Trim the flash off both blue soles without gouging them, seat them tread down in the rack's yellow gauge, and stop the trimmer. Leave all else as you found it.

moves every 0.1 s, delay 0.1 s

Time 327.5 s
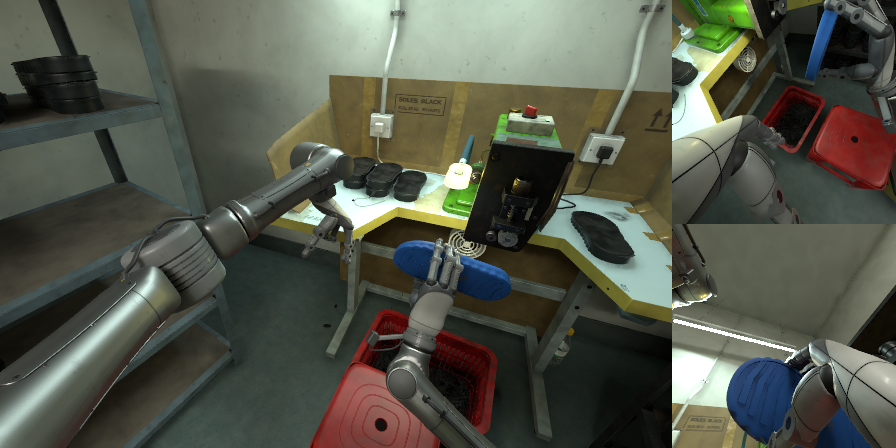C532 R548609380520486597525405481104t509489632i525611635m506608635r489608631e586643266 L494615396470588462424454453104t509510633i526388635m507387635r489457571e444568330 E500532

R455521499500496469500t503537503e507494511 L503498495500500499500
R456522499500497469500t503537503e505493513 L503498495499500498500
R457525499501497470500t503537503e502492514 L503498495499500498500
R458526499503498470500t503537503i499480504e500492516 L504498494499500498500
R460528500504499470500t503537503 L504499493499501497500
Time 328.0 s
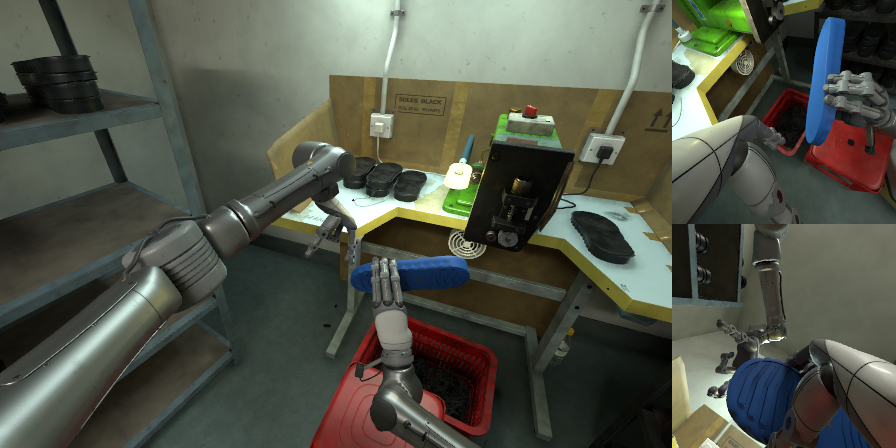C532 R523621379505479598474405481104t509489632i525612635m506608635r489608631e588640270 L496614394472588461423455455104t509510633i526388635m507387635r489457571e444568330 E500532

R462529500505500470500t503537503 L504500493499501497500
R463531500506501470500t503537503i498482504 L504500493500500497500
R465532501508502471500t503537503 L504500493500500497500
R467534502509502471500t503537503e484495518 L504500492499500496500
R471532502509503474500t503537503i498480504e484495517 L504503491499500496500
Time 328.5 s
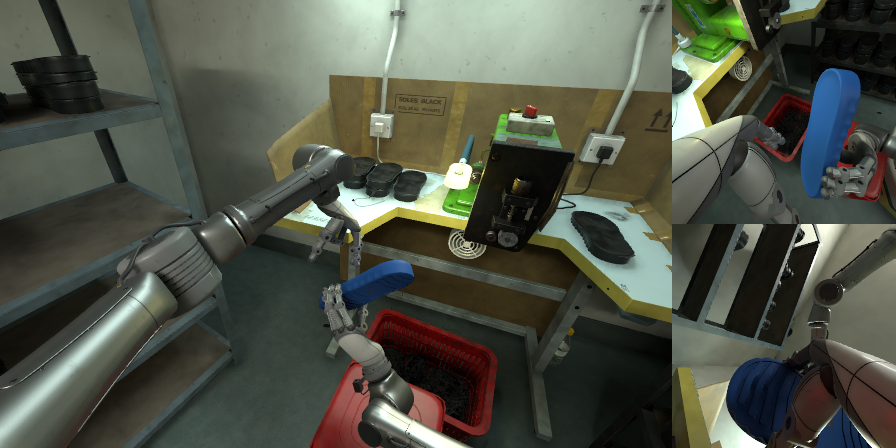C532 R503637379493469595429435473104t509489632i525613635m506608635r489608631e584638277 L499615391476589461421459455104t509510633i526388635m507387635r489457571e442571330 E500532

R480524501507503481500t503537503 L504509485499500496500
R488514500504502489500t503537503 L504512481500501497500
R495505500502501495500t503537503 L503511482
R498500500t503537503 L502508487e493508497
Rt503537503 L500504493
